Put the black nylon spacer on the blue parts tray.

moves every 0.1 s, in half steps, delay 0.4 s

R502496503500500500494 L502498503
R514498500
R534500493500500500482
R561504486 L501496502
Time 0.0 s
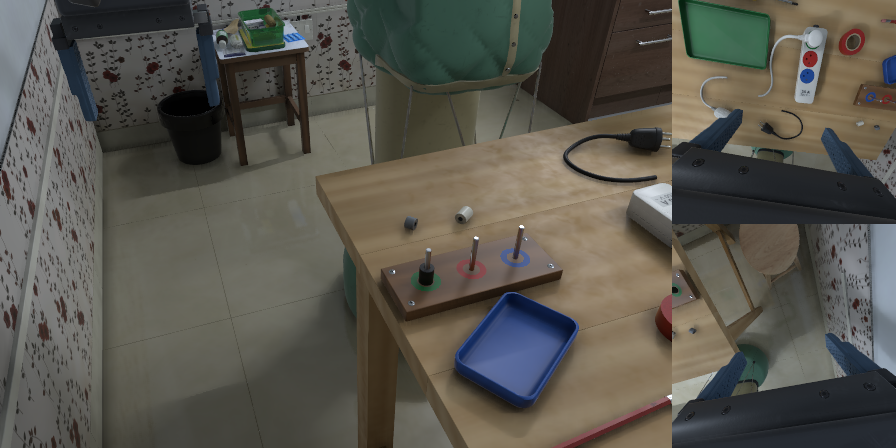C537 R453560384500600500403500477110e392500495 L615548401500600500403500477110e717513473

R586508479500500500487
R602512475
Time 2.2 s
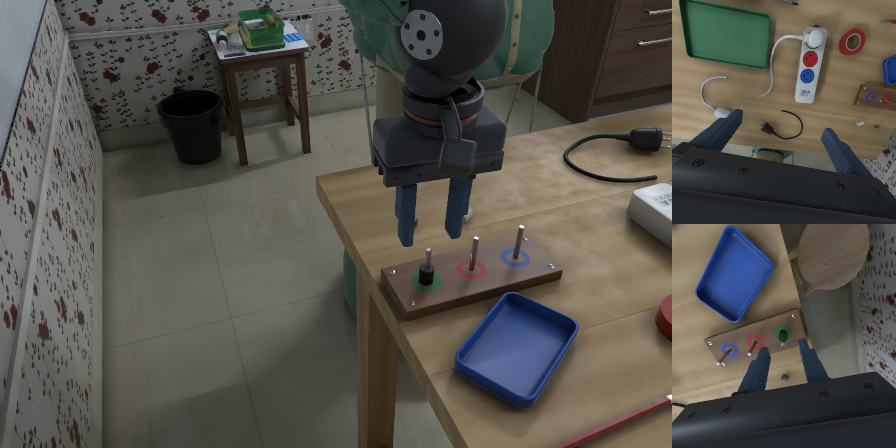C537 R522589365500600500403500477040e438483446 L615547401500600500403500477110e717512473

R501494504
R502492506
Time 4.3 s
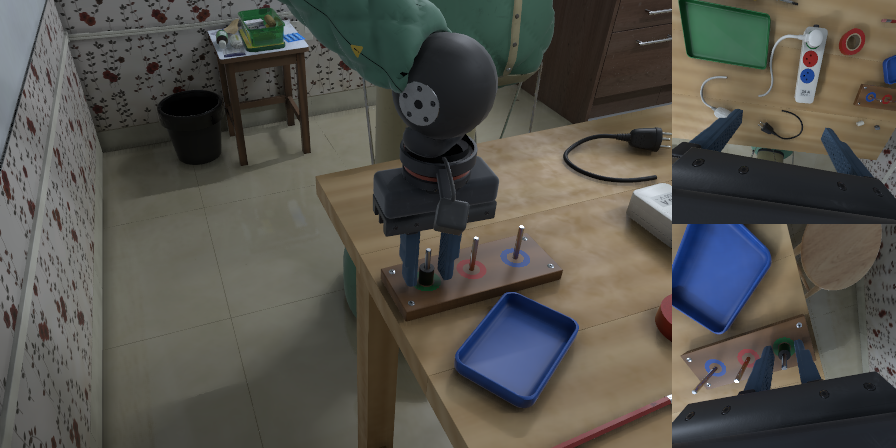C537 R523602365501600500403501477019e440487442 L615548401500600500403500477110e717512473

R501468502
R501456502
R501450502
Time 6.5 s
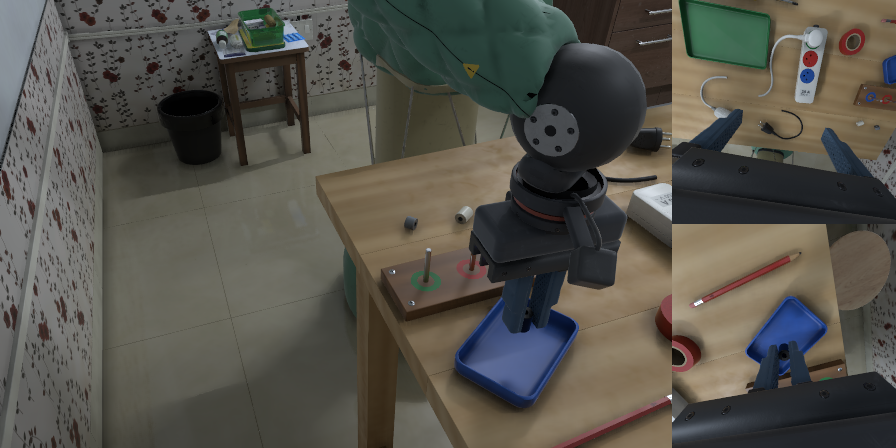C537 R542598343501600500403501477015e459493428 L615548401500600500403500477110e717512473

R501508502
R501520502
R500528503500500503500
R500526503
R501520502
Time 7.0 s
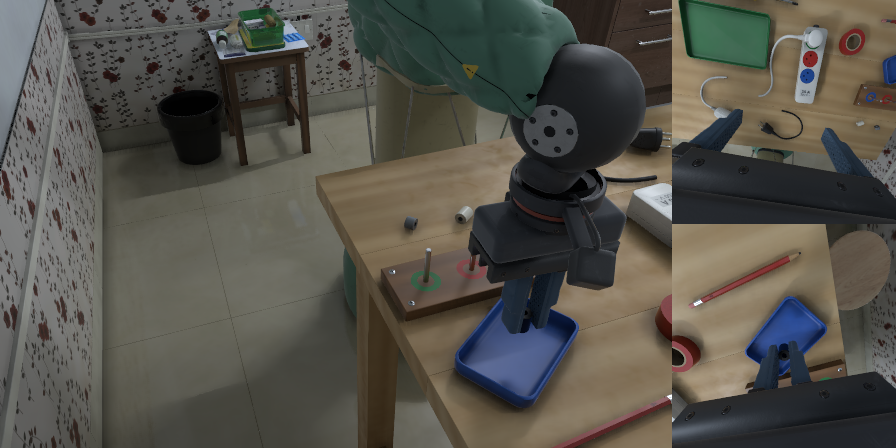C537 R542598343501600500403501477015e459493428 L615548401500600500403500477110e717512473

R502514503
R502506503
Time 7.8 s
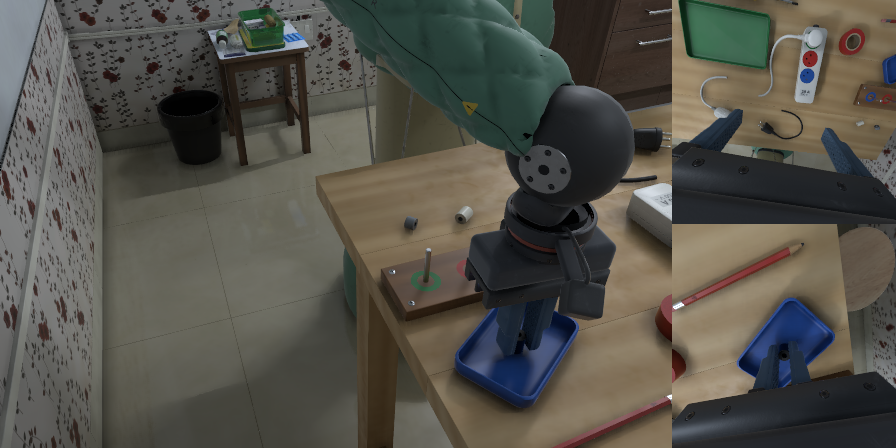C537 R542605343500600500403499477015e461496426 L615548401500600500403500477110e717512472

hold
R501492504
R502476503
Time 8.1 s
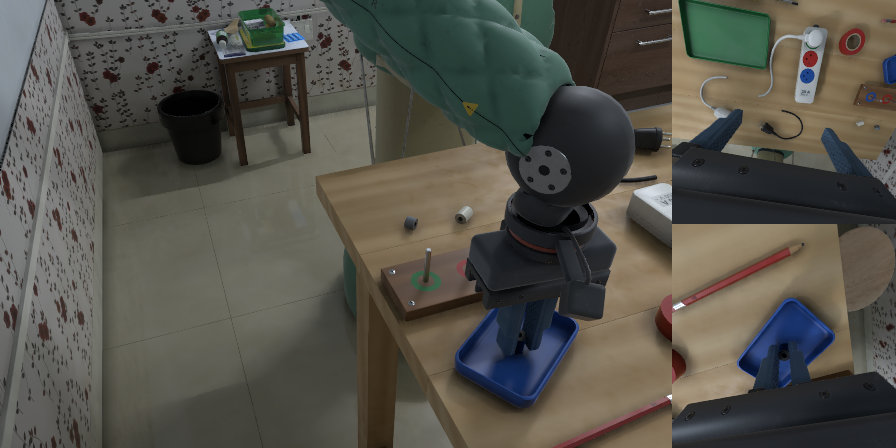C537 R542605343500600500403500478017e461496425 L615548401500600500403500477110e717512472

R501454502
R501430502
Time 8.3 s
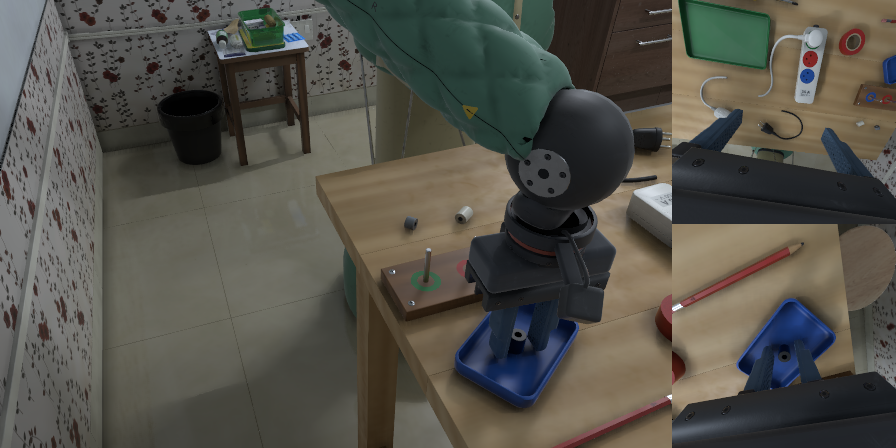C537 R542606343500600500402500478030e461496425 L615548401500600500403500477110e717513472

R501416502
R501412502
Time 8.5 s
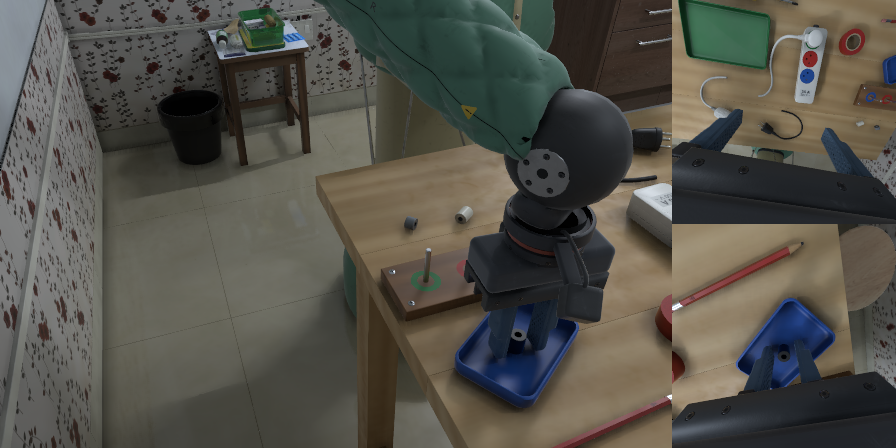C537 R542606343500600500403500478030e461496426 L615548401500600500403500477110e717512473

R501412502
R501432504
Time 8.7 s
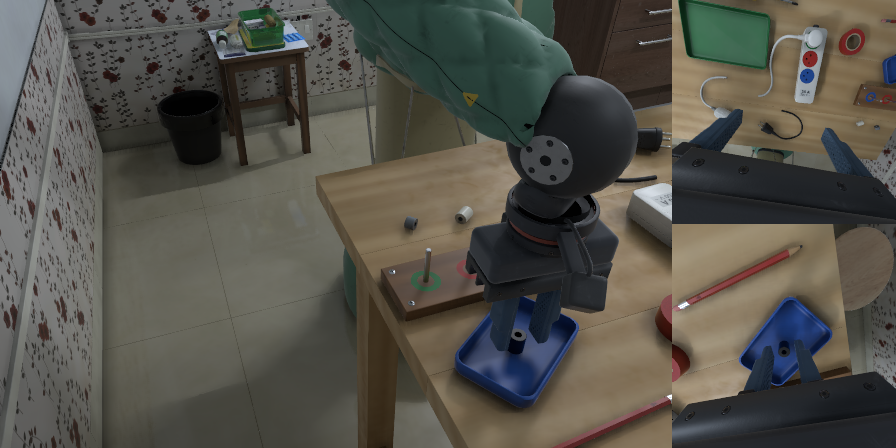C537 R542602343500600500403500478030e460494427 L615548401500600500403500477110e717512473

R501446502
R501472502
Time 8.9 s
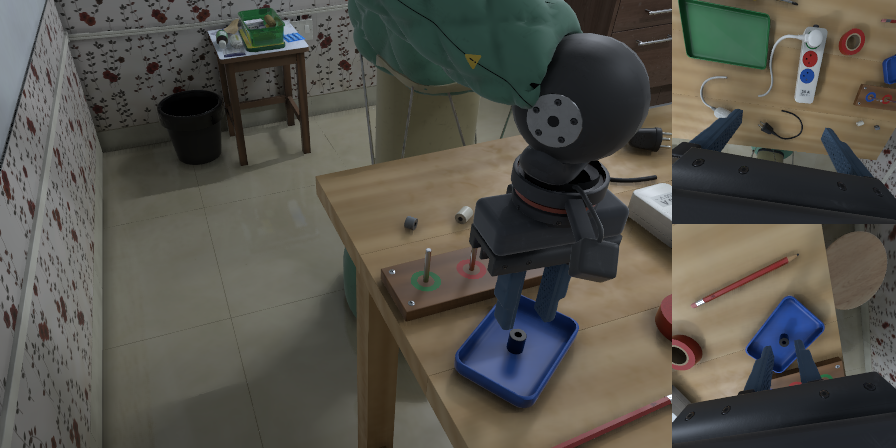C537 R542594343500600500403500478030e459491429 L615548401500600500403500477110e717512473

R501488502
hold
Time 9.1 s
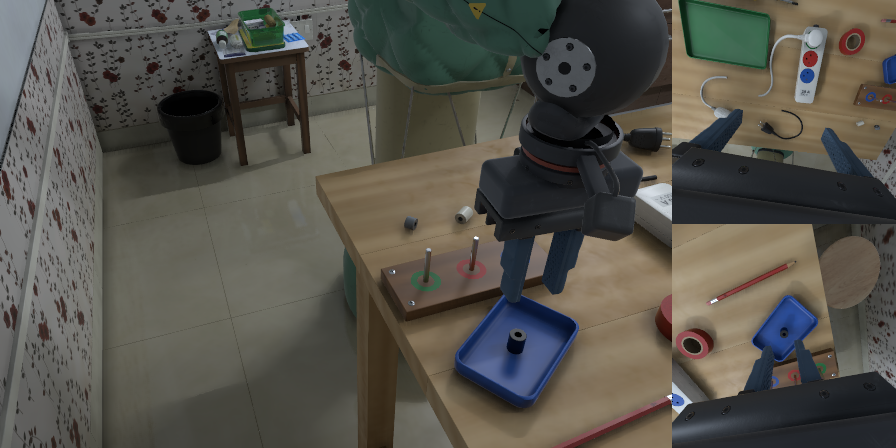C537 R542585343500600500403500478030e459488431 L615548401500600500403500477110e717512473

hold
hold
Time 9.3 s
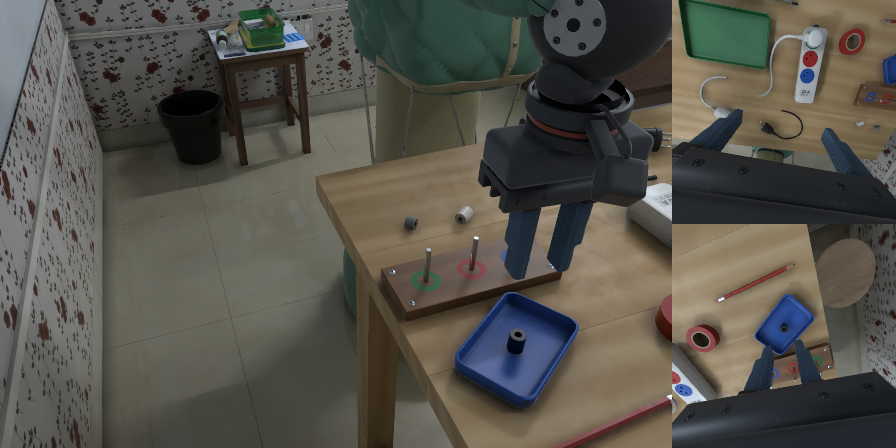C537 R542579343500600500403500478030e458486432 L615548401500600500403500477110e717512472

hold
R502496503
R504496502
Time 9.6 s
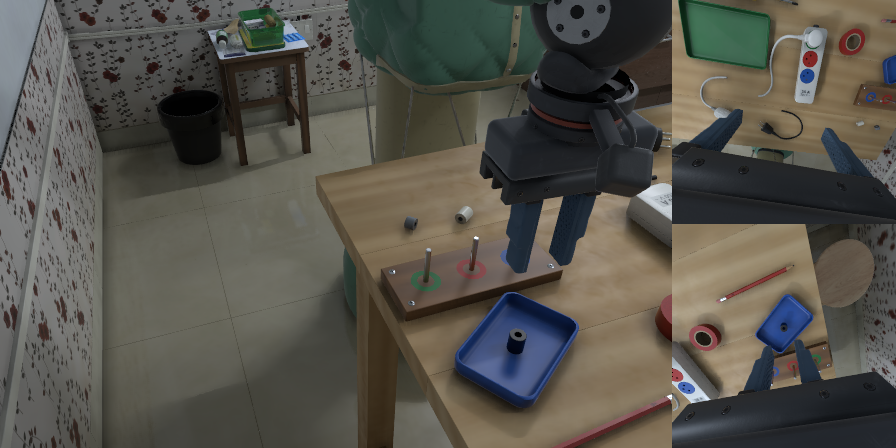C537 R542578343500600500403500478030e458485432 L615548401500600500403500477110e717512472

hold
hold
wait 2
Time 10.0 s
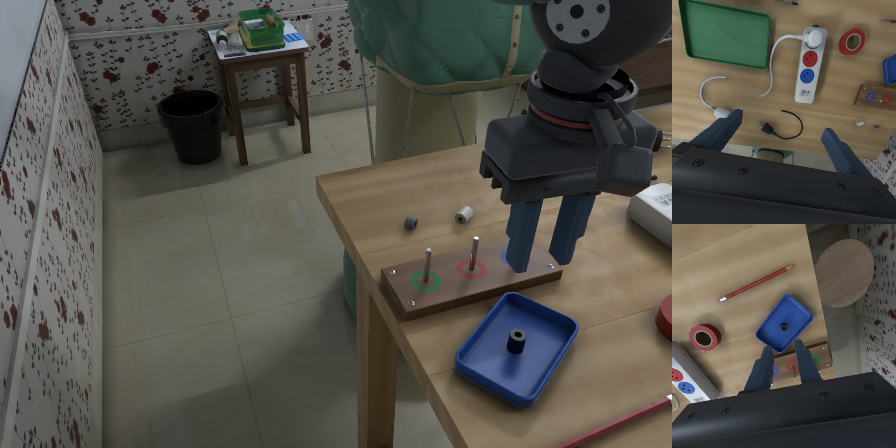C537 R542578343500600500403500478030e458485432 L615548401500600500403500477110e717512472

hold
hold
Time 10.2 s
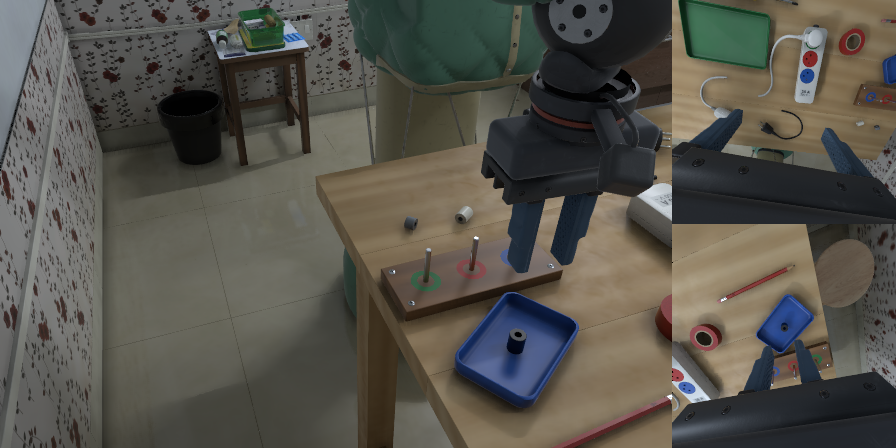C537 R542578343500600500403500478030e459485432 L615548401500600500403500477110e717512472

hold
hold
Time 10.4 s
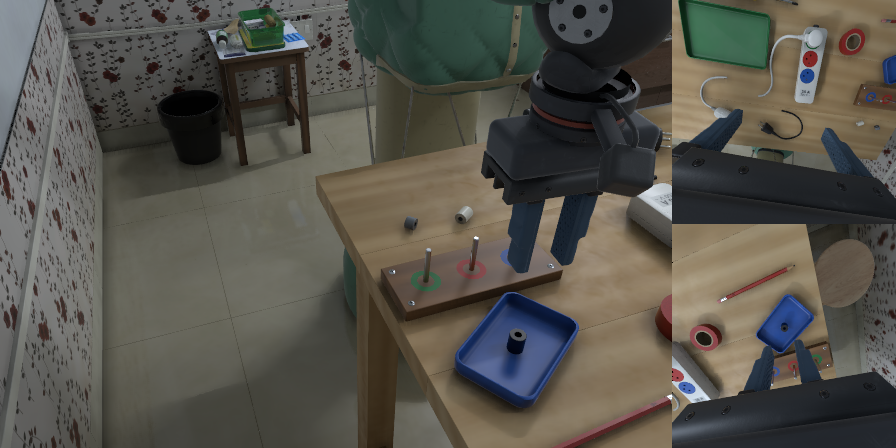C537 R542578343500600500403500478030e459485432 L615548401500600500403500477110e717512472

hold
hold
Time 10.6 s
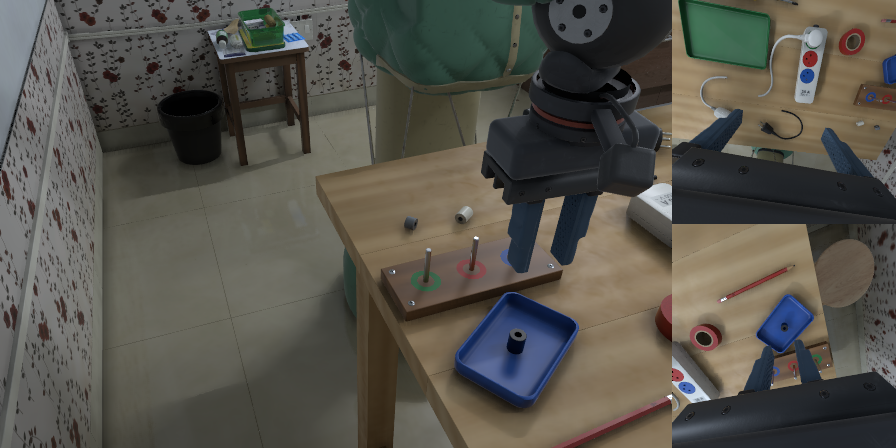C537 R542578343500600500403500478030e459485432 L615548401500600500403500477110e717512472

hold
hold
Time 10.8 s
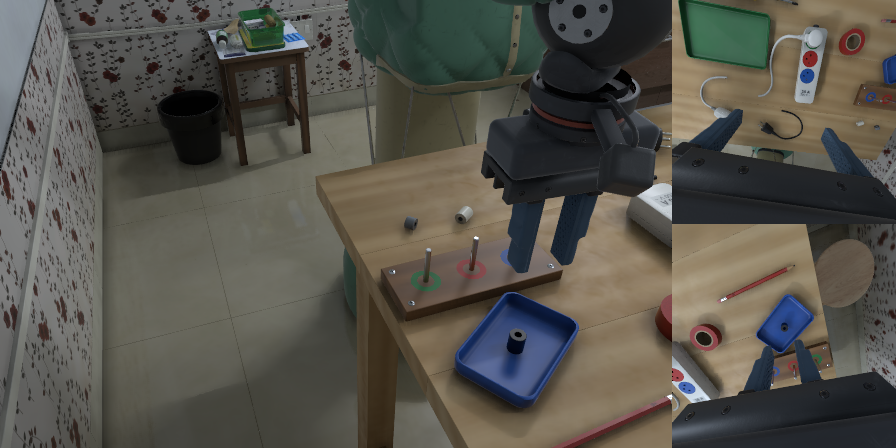C537 R542578343500600500403500478030e459485432 L615548401500600500403500477110e717512472

done
